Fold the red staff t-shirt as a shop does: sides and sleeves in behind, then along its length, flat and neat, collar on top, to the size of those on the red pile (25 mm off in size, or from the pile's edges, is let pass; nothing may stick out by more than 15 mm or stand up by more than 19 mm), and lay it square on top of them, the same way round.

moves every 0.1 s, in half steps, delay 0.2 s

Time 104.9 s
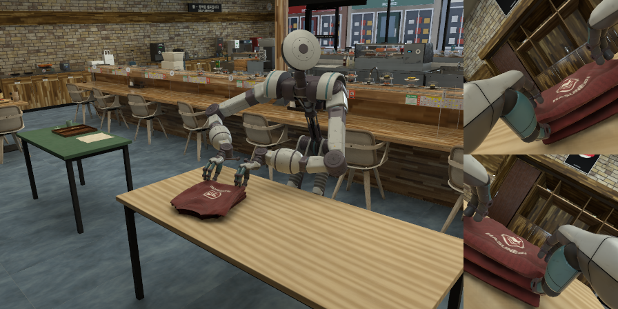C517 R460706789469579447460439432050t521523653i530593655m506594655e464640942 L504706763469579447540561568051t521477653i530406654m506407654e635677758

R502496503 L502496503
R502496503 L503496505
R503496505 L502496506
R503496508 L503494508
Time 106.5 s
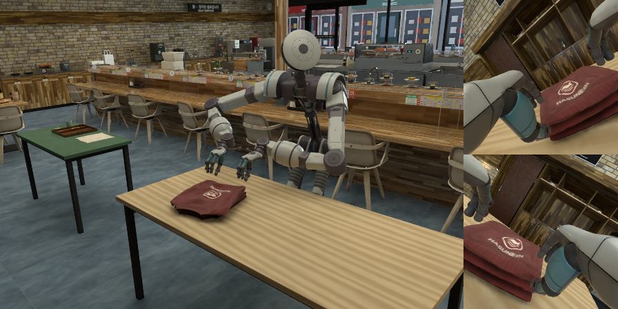C517 R464694796475587457456450425050t521523653i530593655m506594655e461628947 L508694770475587457544550575051t521477653i530406654m506407654e634675756

R487462492513500491500 L497462485514500493500e488482489
R486462490513500491500 L498464482514500493500e490484488
R487462487513500491500 L498464482512500492500e487484487
R486464485514500493500 L497464481512500492500e485482488
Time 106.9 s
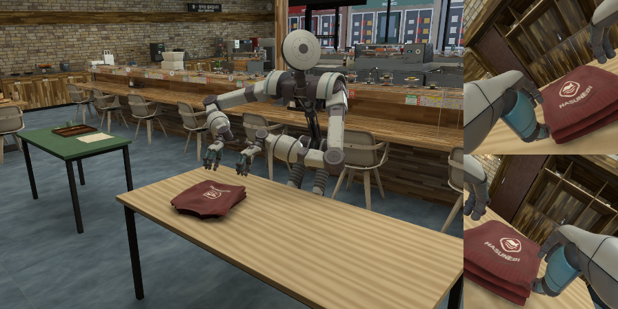C517 R462686794480592466454461421050t521523653i530593655m506594655e459622944 L508686767480592467546539580051t521477653i530406654m506407654e632672754

R483468485513500494500 L493466478512500492500e485480488
R481468481512500492500 L493468474512500492500
R478470476512500492500 L489470469512500492500
R474470471512500492500 L488470463513498494500
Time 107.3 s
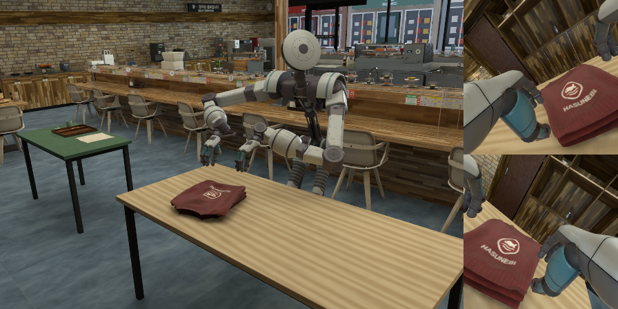C517 R458679792486596475452471417050t521523653i530593655m506594655e456619940 L507679763485596475548529583051t521477653i530406654m506407654e629668751

R472472468513500494500e486484457 L485470459513498494500
R470470465513500494500 L485470455512500492500
R469470460512500492500 L483472452512500492500
R467474460512500492500 L482474450513500494500e485472484
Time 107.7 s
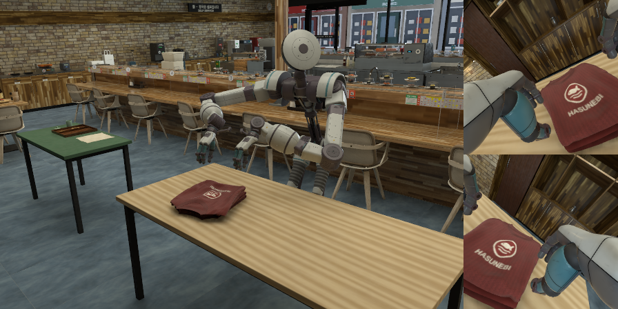C517 R453673785491598484451481415050t521523653i530593655m506594655e453616931 L504673755491598484549519585051t521477653i530406654m506407654e625664749

R464474456513500494500 L481472448511500495500e484470482
R473478465509500496500 L484478458508500495500
R486490483 L492492481
R496498498500500500500 L498496497
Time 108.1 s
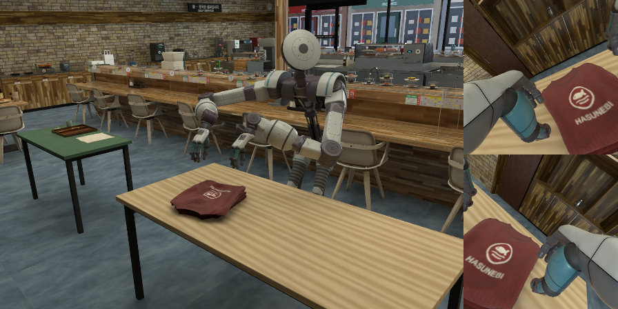C517 R447668778495600492450491414050t521523653i530593655m506594655e451615920 L501668746495600491550510586051t521477653i530406654m506407654e622658746

hold
R501498502
hold
hold
